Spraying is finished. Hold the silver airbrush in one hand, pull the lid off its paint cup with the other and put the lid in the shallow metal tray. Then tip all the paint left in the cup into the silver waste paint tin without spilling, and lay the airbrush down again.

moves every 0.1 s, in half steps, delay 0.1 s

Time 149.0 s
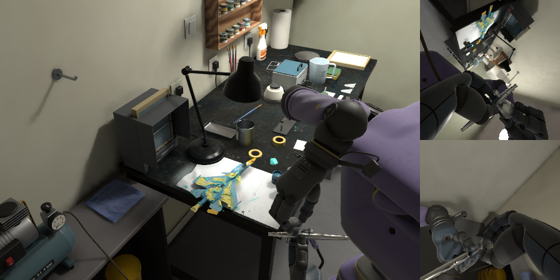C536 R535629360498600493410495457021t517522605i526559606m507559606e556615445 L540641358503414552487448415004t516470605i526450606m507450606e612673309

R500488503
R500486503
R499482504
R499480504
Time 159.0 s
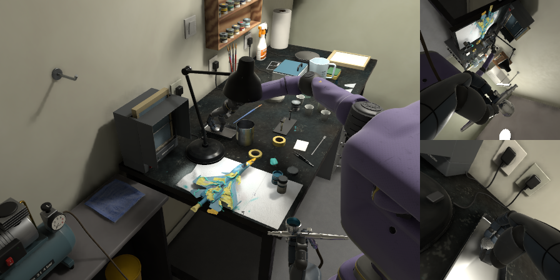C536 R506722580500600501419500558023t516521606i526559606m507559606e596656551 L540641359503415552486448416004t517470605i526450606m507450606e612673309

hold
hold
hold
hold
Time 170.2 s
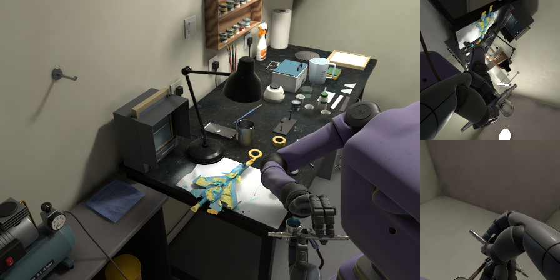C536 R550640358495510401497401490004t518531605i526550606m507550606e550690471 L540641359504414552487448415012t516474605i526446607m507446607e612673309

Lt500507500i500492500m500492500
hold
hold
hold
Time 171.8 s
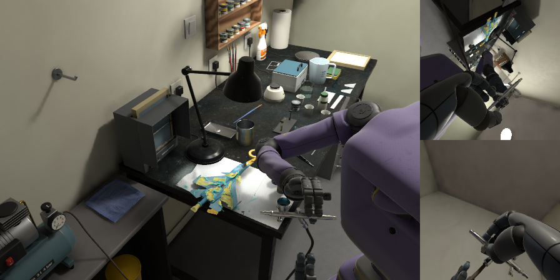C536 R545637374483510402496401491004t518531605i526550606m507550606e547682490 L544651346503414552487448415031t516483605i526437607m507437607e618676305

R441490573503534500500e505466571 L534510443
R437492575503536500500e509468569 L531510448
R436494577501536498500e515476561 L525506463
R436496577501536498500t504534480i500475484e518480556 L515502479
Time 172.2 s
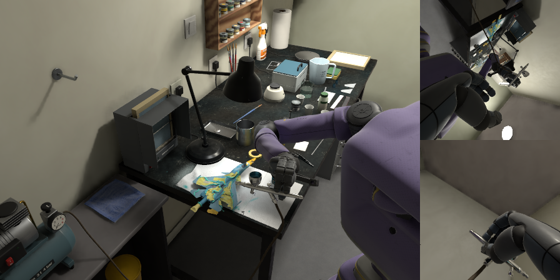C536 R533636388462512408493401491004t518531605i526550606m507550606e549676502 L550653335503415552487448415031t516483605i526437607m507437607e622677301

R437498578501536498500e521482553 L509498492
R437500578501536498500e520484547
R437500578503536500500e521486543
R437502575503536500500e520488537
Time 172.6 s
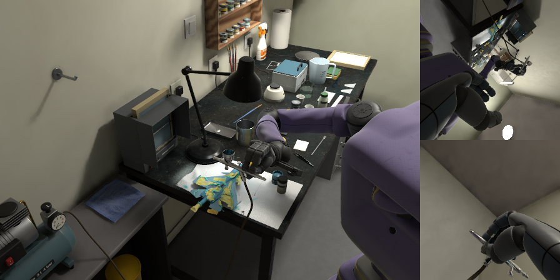C536 R516636408436513424488401493004t518531605i526550606m507550606e554671517 L552654332503414552486448415031t516483605i526437607m507437607e624677300

R437504578501536498500e521488533
R440508578501534498500e519490529
R440508578501534498500e517492525
R439510576501534498500e515494521
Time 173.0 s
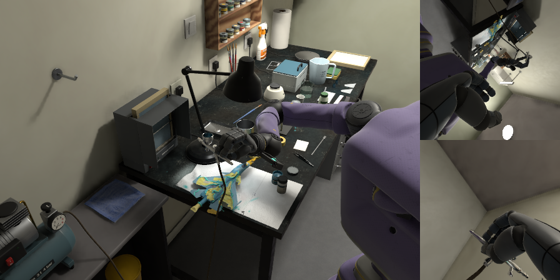C536 R501638426419515444486401495004t518531605i526550606m507550606e559668525 L552654332503414552486448415031t516483605i526437607m507437607e624677300

R440510578503534500500e514494518
R441512580503534500500e512496514
R439514579501532498500e509498512
R440516578501532498500e505500506
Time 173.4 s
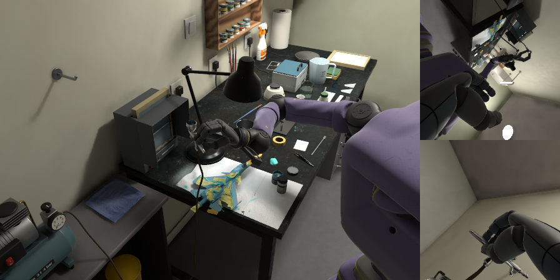C536 R487642444407516466484401497004t518531605i526550606m507550606e562667529 L552654332503414552486448415031t516483605i526437607m507437607e624677300

R442516579501532498500e503502502
R445516578500532500500e502504501
R445520578503532500500
R442522579503530500500
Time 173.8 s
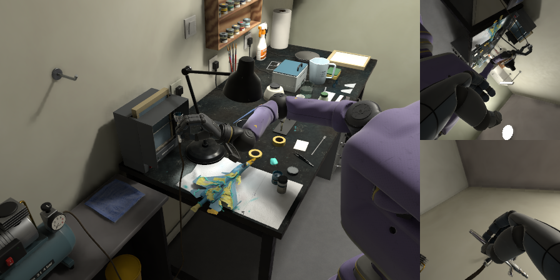C536 R474646462402517489483402501004t518531605i526550606m507550606e563667530 L552654332503414552486448415031t516483605i526437607m507437607e624677300

R453520580501528498500
R471520580500526497500
R493520584500524497500
R511520583500520497500
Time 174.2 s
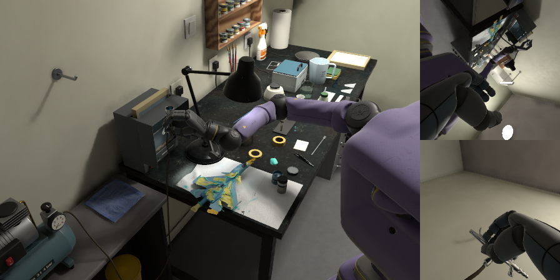C536 R464652480402519510482402504004t518531605i526550606m507550606e565667532 L552654332503414552486448415031t516483605i526437607m507437607e624677300

R534520582500516497500
R552520581500514497500
R562520581498512496500
R565522578498512496500
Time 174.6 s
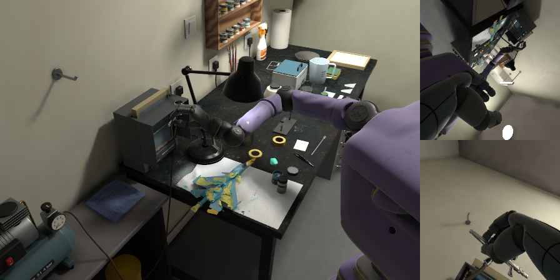C536 R471656497404520520480402506004t518531605i526550606m507550606e573662539 L552654332503415552486448415031t516483605i526437607m507437607e624677300

R568524573498514496500
R572524571499516494500
R573524566499516494500
R576526566498516496500e541454515
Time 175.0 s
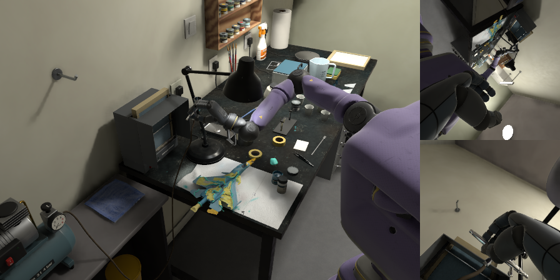C536 R487663515408524531478403510004t518531605i526550606m507550606e587646548 L552654332503414552486448415031t516483605i526437607m507437607e624677300

R578526563498516496500e540460513
R580526559498516496500e537464507
R582530553498516496500
R585530550498518496500t503534481
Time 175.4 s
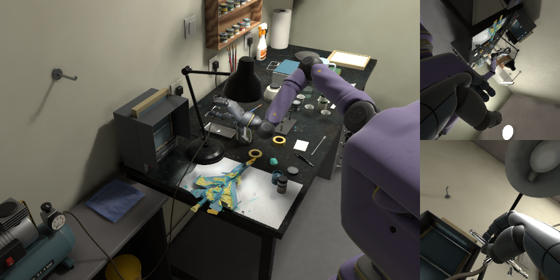C536 R505670529413528541476404515004t518531605i526550606m507550606e596636550 L552654333503415552486448415031t516483605i526437607m507437607e624677300

R586526549500518497500
R584528545500518497500
R573524536498516496500
R560520527498512496500
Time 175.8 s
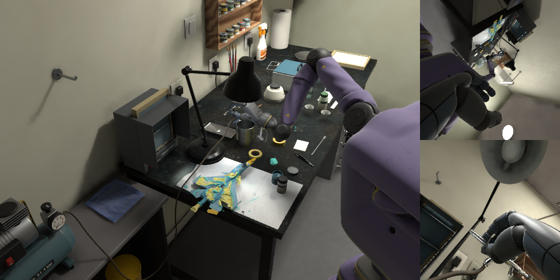C536 R521675539419529550477404518004t517531605i526550606m507550606e600632550 L552654332504415552486448415031t516483605i526437607m507437607e624677300

R541512518500508497500
R524506511
R512500504500502500500
R507498500500502500500
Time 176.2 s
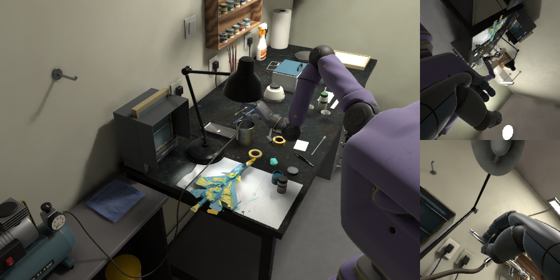C536 R530679544422532555476405521004t517531605i526550606m507550606e602629550 L552654332503414552486448415031t516483605i526437607m507437607e623677300

hold
hold
hold
hold
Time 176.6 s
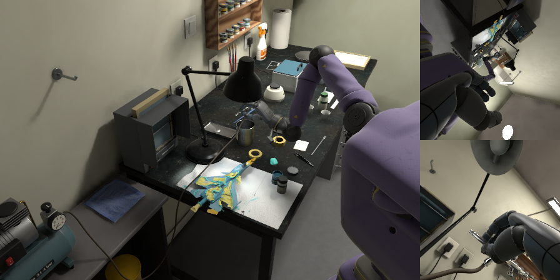C536 R531679544423532555476405521004t517531605i526550606m507550606e601629550 L552654332503414552486448415031t516483605i526437607m507437607e623677300

R501496498 L504498498
R500496497 L505498496
hold
hold
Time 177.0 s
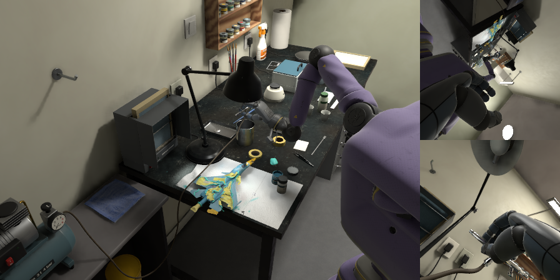C536 R530679543423532555476405521004t517531605i526550606m507550606e601630550 L552654332503415552486448415031t516483605i526437607m507437607e624677300

L503498500
hold
hold
hold
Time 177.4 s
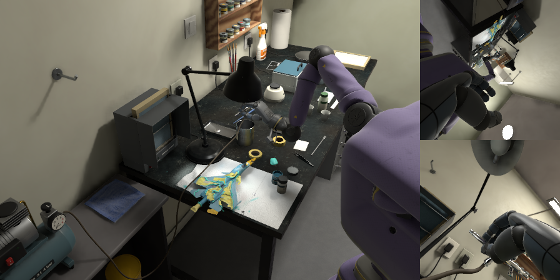C536 R530679543423532555476405521004t517531605i526550606m507550606e601630550 L552654332503414552486448415031t516483605i526437607m507437607e624677300

hold
hold
hold
hold
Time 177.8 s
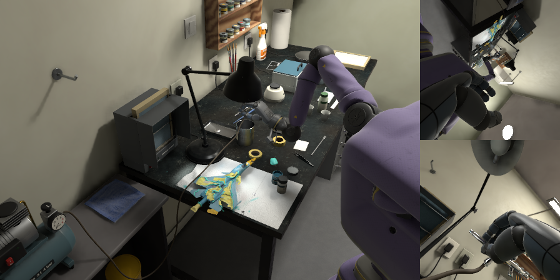C536 R530679543423532555476405521004t517531605i526550606m507550606e601630550 L552654332503414552486448415031t516483605i526437607m507437607e624677300

hold
R503498500498500496500
R503502500495502494500
R502506497488502489500
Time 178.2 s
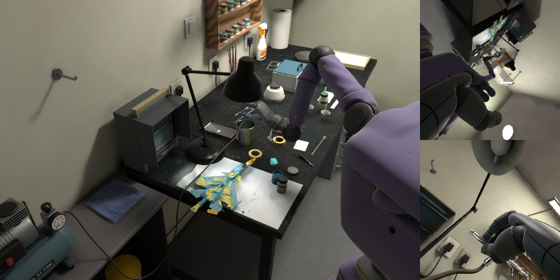C536 R531679543424534555474406522004t517531605i526550606m507550606e602629550 L552654332503414552486448415031t516483605i526437607m507437607e624677300

R502508497483504483500
R502510497479504477500
R502512497478504476500
R501516496476506475500
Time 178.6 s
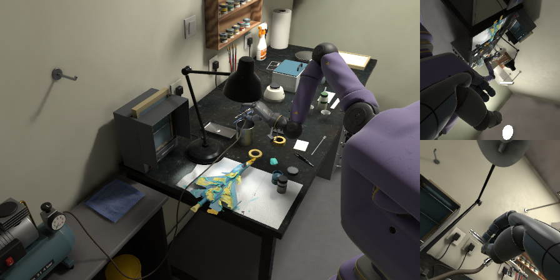C536 R531683543431551551463414535004t517531605i526550606m507550606e606625549 L552654332503414552486448415031t516483605i526437607m507437607e624677300

R500516497475506474500
R501516498475504474500
R502514497476504475500
R502514497476506475500
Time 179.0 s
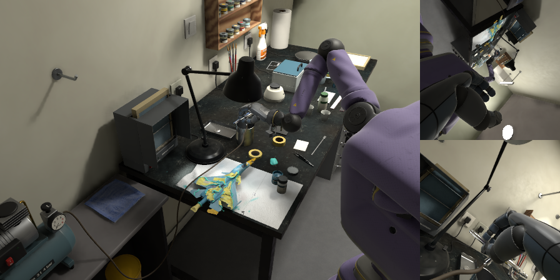C536 R531688542445572542449431552004t517531605i526550606m507550606e610622549 L552654332503414552486448415031t516483605i526437607m507437607e624677300

R501516498475506474500
R500514500475506474500
R499510502475504477500
R498506503475504477500t502534481m500485492
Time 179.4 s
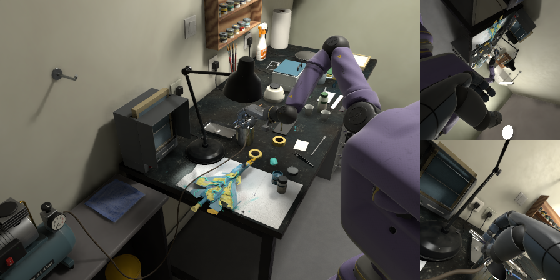C536 R531692542462588529441453566004t517531605i526550606m507550606e613620548 L552654332503414552486448415031t516483605i526437607m507437607e624677300

R496500505473504475500
R496498505472504477500
R495496506471504479500
R496494509471506479500
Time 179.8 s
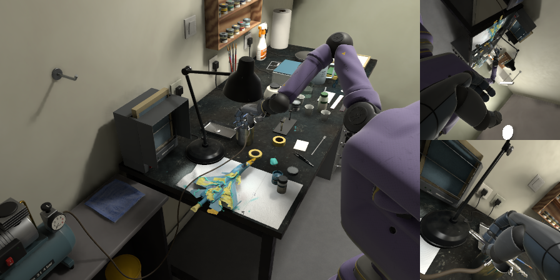C536 R530693542479597510437479575004t517531605i526550606m507550606e614616546 L552654332503414552486448415031t516483605i526437607m507437607e624677300

R497494508472504477500
R495496506472504477500
R494496508472504477500
R495496506471504479500
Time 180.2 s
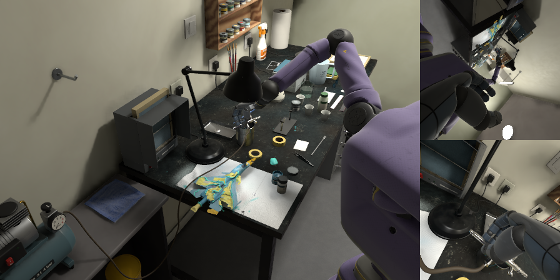C536 R528693544496599489438506578004t517531605i526550606m507550606e611613545 L552654332503414552486448415031t516483605i526437607m507437607e624677300

R495496506471504479500
R495496506472504477500
R495498506472504477500
R497498508471504479500
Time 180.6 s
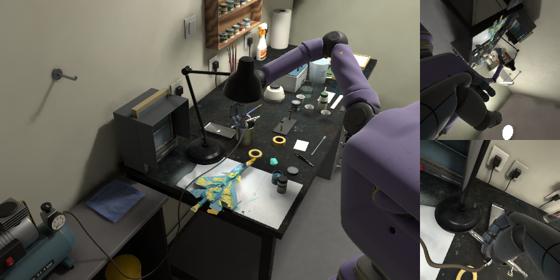C536 R527693545512594468444533576004t517531605i526550606m507550606e607618546 L552654332503415552486448415031t516483605i526437607m507437607e624677300

R497496508471504479500
R496496505475504479500
R496498505479504482500
R499498504486502489500
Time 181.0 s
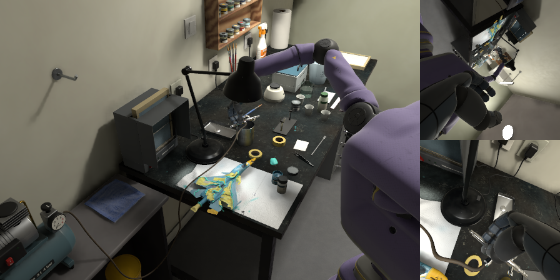C536 R526693545524583449453556568004t517531605i526550606m507550606e600626548 L552654332503415552486448415031t516483605i526437607m507437607e624677300

R502498501492500494500
hold
R503496500498500499500
hold
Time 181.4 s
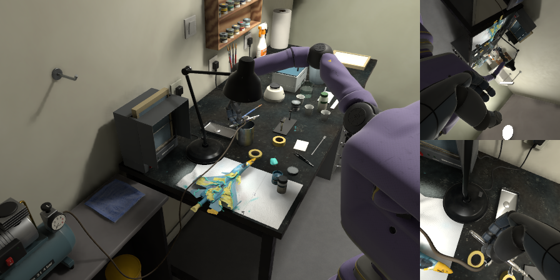C536 R526693546528578444456562565004t517531605i526550606m507550606e599627548 L552654332503415552486448415031t516483605i526437607m507437607e624677300

hold
hold
hold
hold
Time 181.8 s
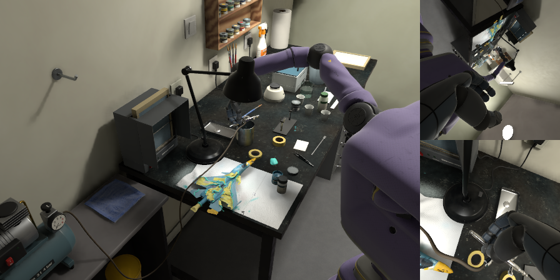C536 R526693546528578444456562565004t517531605i526550606m507550606e599627548 L552654332503415552486448415031t516483605i526437607m507437607e624677300

hold
hold
hold
hold
